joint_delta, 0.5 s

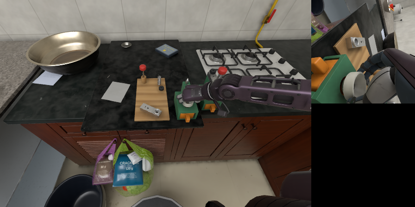R joints 101 71 -122 115 83 -22 -42, 486 -222 89, 49 -10 -87, 24 97 2, 41, tips 12 6 104, 20 60 105, 5 60 106, -8 36 47, -18 35 43. Torso joints 664. Base. Head -11 50. Camera 126 -18 540, 63 -12 -77, -19 -98 0

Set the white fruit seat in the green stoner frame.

R479493497490491521500485t500513499i499493498m500493498r500499501l500500500 B500500500
